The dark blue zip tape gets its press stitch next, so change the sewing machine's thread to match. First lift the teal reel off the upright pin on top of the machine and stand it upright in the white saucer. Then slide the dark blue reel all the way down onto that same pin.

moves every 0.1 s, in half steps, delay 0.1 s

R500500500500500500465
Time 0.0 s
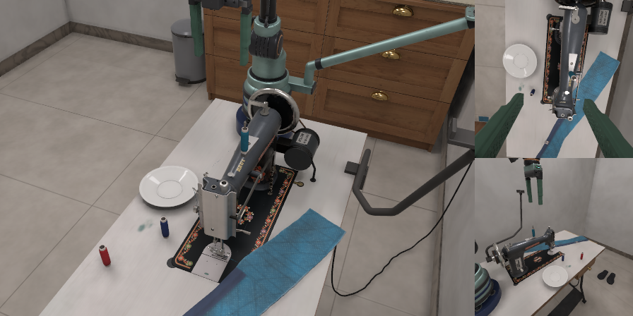C541 R492597429500600501593500462080

R506512498
R517528493
R529552488
R539576485
R543592484
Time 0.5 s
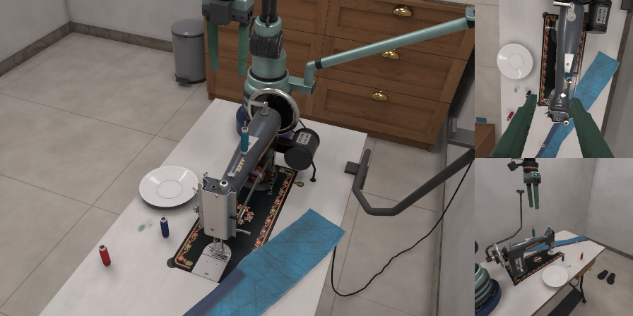C541 R497608427500600501593500462045

R539596485
R529584490
R516564495
R506538497
hold
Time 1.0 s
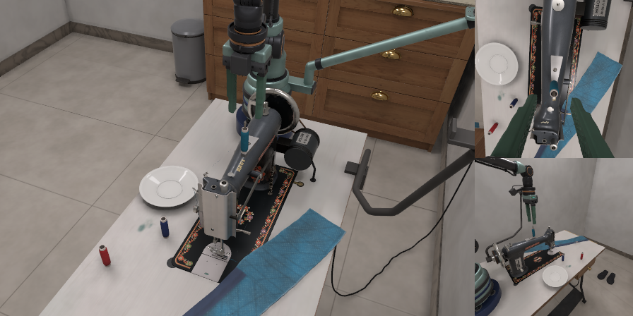C541 R504627425500600501593500462045

R500502500
hold
hold
R500510500
R498526500
R498544500
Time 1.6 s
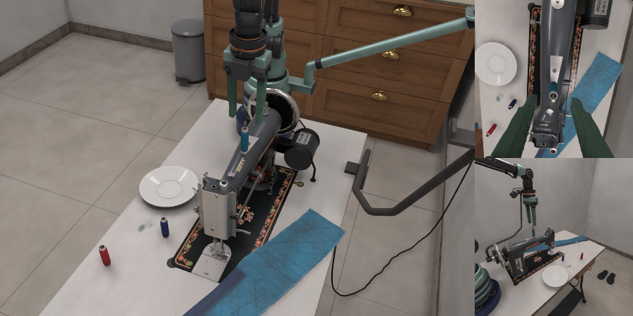C541 R504630425500600501593500462045

R500554500
R500554500
R500544498
R500532498
R500524500
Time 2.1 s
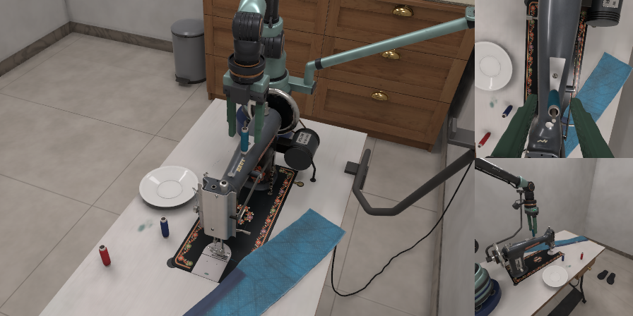C541 R504642424500600501593500462045

R500516500
hold
hold
R500500500500500500467
hold
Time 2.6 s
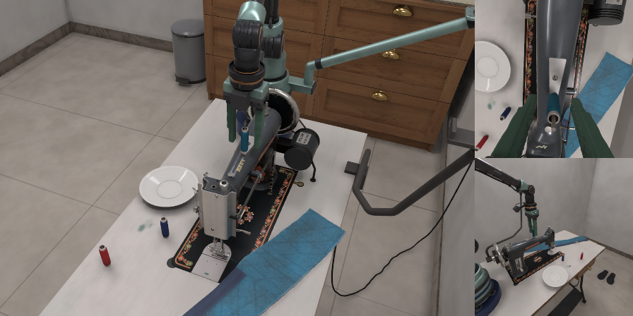C541 R504644424500600501593500462040

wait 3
R500500500500500500495
hold
hold
R500484500
R500466500
R500448500
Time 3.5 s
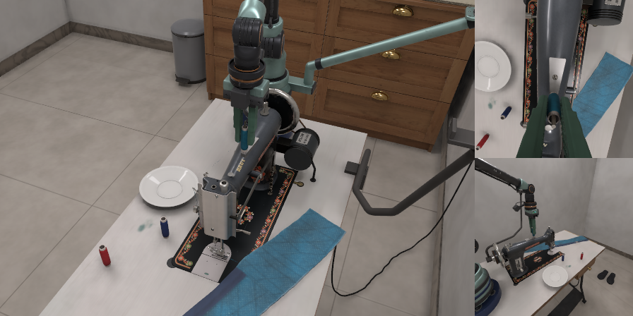C541 R504641424500600501593500462016

R500436502
R500418502
R494410503
R460434517
R425468532
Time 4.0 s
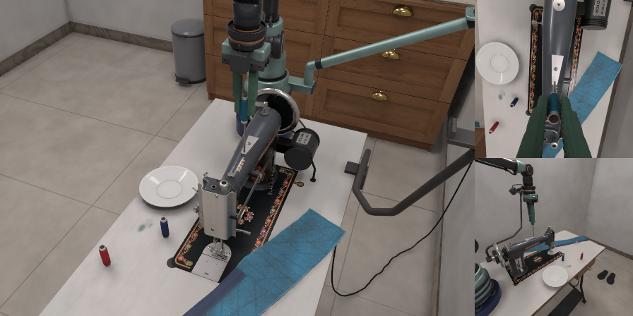C541 R501621426500600501593500462016

R404504540
R400528542
R400548542
R407560538
R415574535
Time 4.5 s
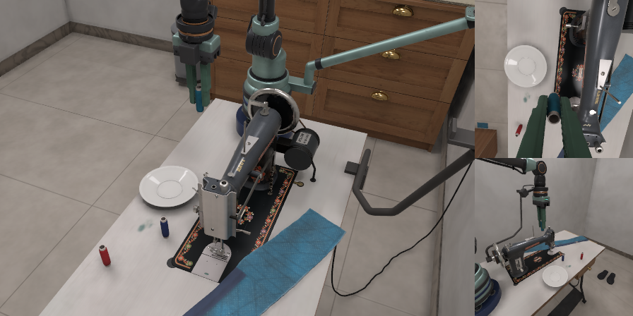C541 R476629436501600501593500462016

R425584530
R438596525
R450604522
R462612517
R471614512
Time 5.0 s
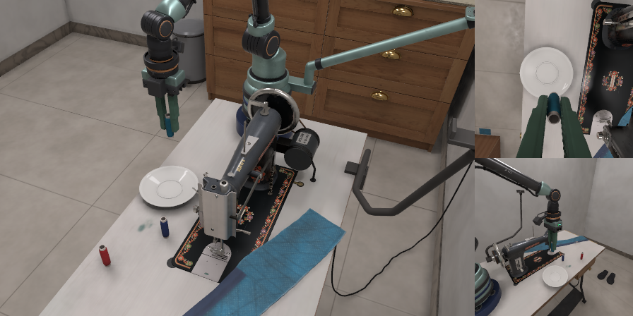C541 R461653442501600501593499462016

R481614506
R490610505
R496590504
R498562502
R500530500
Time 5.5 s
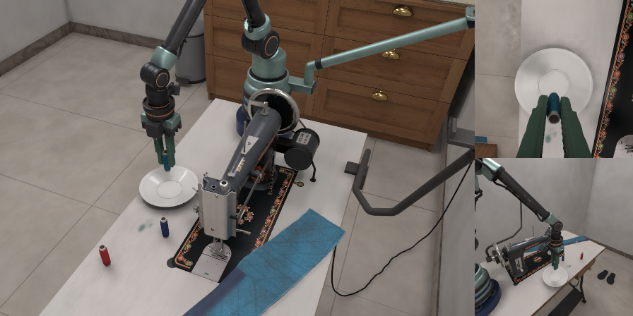C541 R458678443501600501593500462016

hold
hold
hold
R500516498
R500532498
R502540498
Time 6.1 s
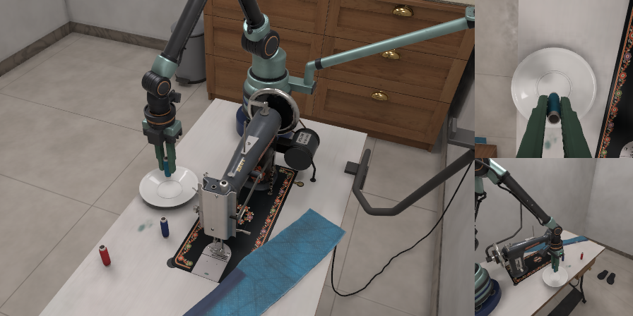C541 R458683443501600501593500462016

R502536500
R500530500
R500524500
R500518500
R500514500
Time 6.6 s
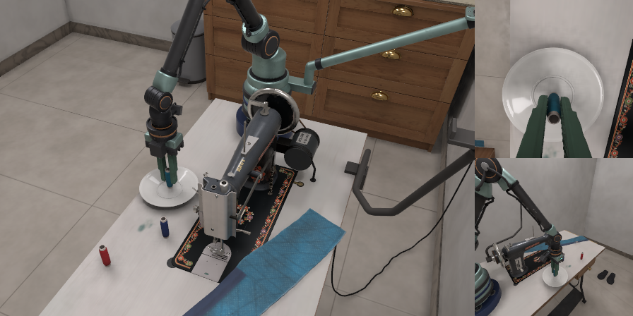C541 R458690443501600501593500462016

hold
hold
R500504500500500500529
hold
hold
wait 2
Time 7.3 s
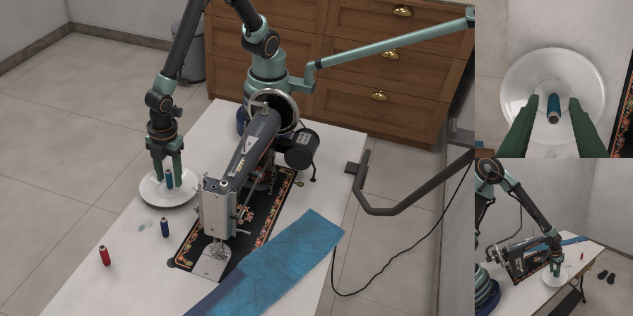C541 R458691443501600501593500462045

hold
R500480500
R500458500
R498432494
R499422482
R502438450
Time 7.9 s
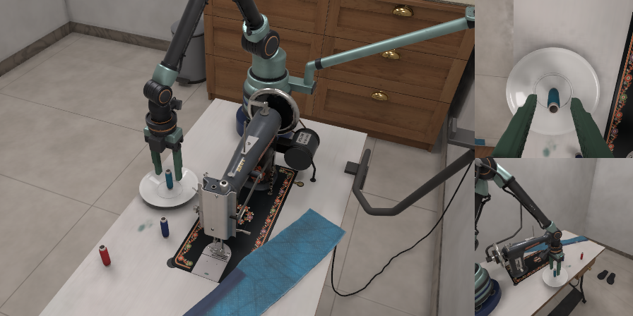C541 R458681442501600501593500462045

R505466418
R506488400
R505498396
R502504398
R502508404
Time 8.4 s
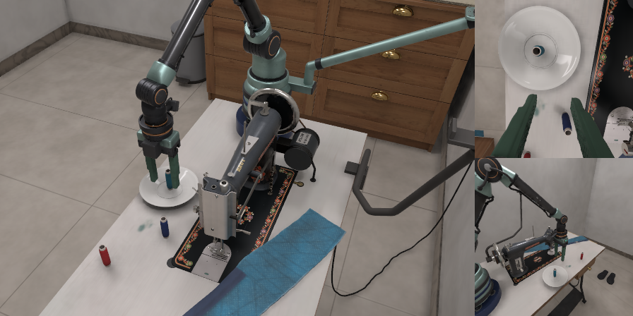C541 R459674420501600501593500462045

R502516428
R502520456
R502514478
hold
hold
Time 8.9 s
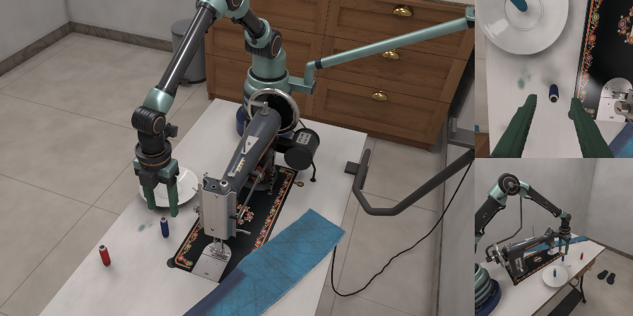C541 R460678406501600501593500462045

hold
R498514500
R498530498
R498544498
R498550496
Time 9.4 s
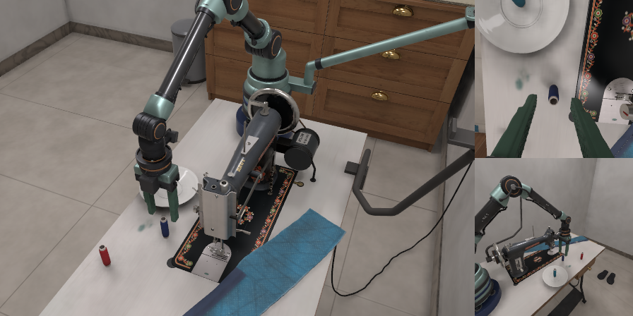C541 R460683406501600501593500462045

R500546498
R500536500
R500526500
R500520500
hold
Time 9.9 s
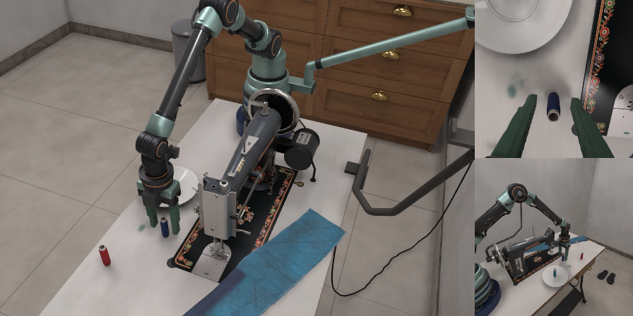C541 R460692406501600501593500462045

R500504500
hold
R500500500500500500467
hold
hold
hold
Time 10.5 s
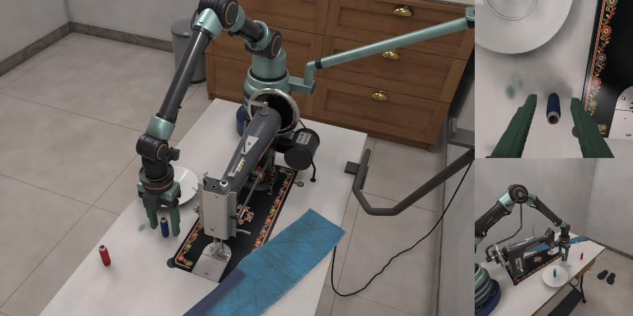C541 R460692405501600501593500462018

hold
hold
R500500500500500500496
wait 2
R500480500
R500458500
R500430500
R500410500
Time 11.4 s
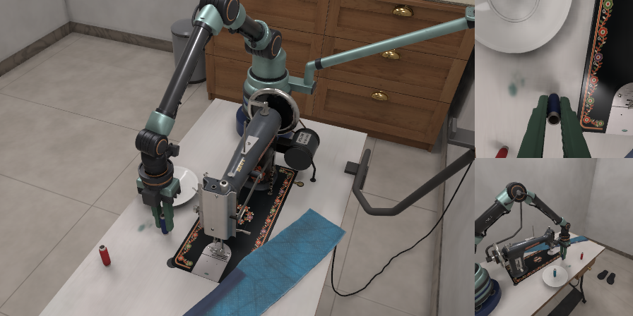C541 R460687405501600501593500462015

R500396500
R502392502
R513392507
R525394512
R541398517
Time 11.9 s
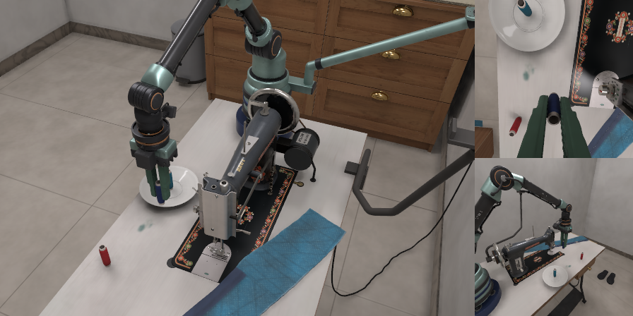C541 R461659406500600501593500462015

R551404520
R556408523
R558410525
R562410527
R566414528
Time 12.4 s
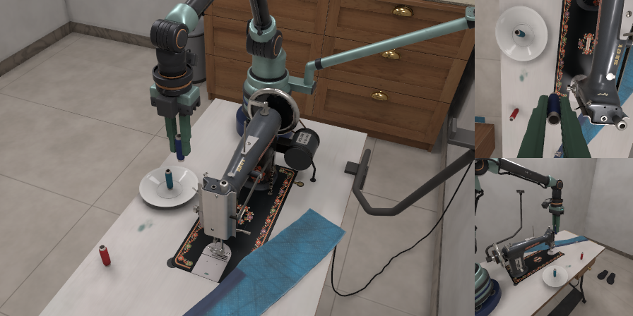C541 R475634412500600501593500462015

R576426532
R583440535
R585462535
R581480535
R564492527
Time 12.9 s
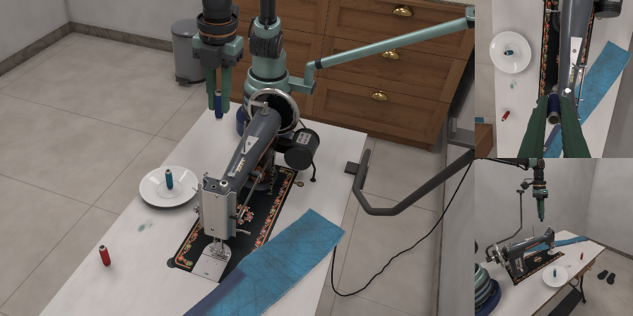C541 R495618421500600501593500462015

R541498517
R523502508
R514502505
hold
R502500500
